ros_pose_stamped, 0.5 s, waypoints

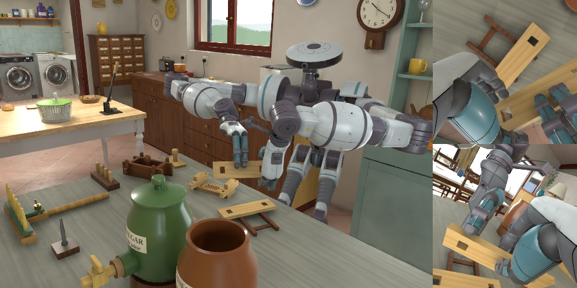R 749 -55 168, 40 32 -86, 71 48 51, 6, tips 22 43 153, 30 69 155, 6 70 154. L 724 17 154, -70 -51 -50, -41 -30 86, 62, tips 22 -16 153, 30 -98 155, 6 -98 154. Base. Camera 1753 420 619, -82 -47 -33, -50 87 1
right_pose: {position: {x: 0.7490, y: -0.0551, z: 0.1678}, orientation: {x: 0.446, y: 0.855, z: 0.244, w: 0.104}}
right_gripper: {position: 0.0061}
right_thumb: {thumb_x: 0.0216, thumb_y: 0.0429, thumb_z: 0.1531}
right_index: {index_x: 0.0304, index_y: 0.0689, index_z: 0.1550}
right_middle: {middle_x: 0.0056, middle_y: 0.0699, middle_z: 0.1542}
left_pose: {position: {x: 0.7237, y: 0.0168, z: 0.1537}, orientation: {x: 0.773, y: -0.394, z: -0.227, w: 0.443}}
left_gripper: {position: 0.0617}
left_thumb: {thumb_x: 0.0217, thumb_y: -0.0161, thumb_z: 0.1534}
left_index: {index_x: 0.0300, index_y: -0.0981, index_z: 0.1546}
left_middle: {middle_x: 0.0060, middle_y: -0.0983, middle_z: 0.1540}
base: {forward: 0.0000, left: 0.0000, turn_left: 0.000}

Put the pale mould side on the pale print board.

right_pose: {position: {x: 0.7460, y: -0.0738, z: 0.1794}, orientation: {x: 0.482, y: 0.845, z: 0.209, w: 0.100}}
right_gripper: {position: 0.0000}
right_thumb: {thumb_x: 0.0238, thumb_y: 0.0689, thumb_z: 0.1434}
right_index: {index_x: 0.0293, index_y: 0.0513, index_z: 0.1470}
right_middle: {middle_x: 0.0061, middle_y: 0.0619, middle_z: 0.1505}
left_pose: {position: {x: 0.7331, y: 0.0345, z: 0.1900}, orientation: {x: 0.773, y: -0.449, z: -0.223, w: 0.389}}
left_gripper: {position: 0.0490}
left_thumb: {thumb_x: 0.0217, thumb_y: -0.0252, thumb_z: 0.1534}
left_index: {index_x: 0.0301, index_y: -0.0911, index_z: 0.1546}
left_middle: {middle_x: 0.0060, middle_y: -0.0925, middle_z: 0.1542}
base: {forward: -0.0001, left: 0.0001, turn_left: 0.000}
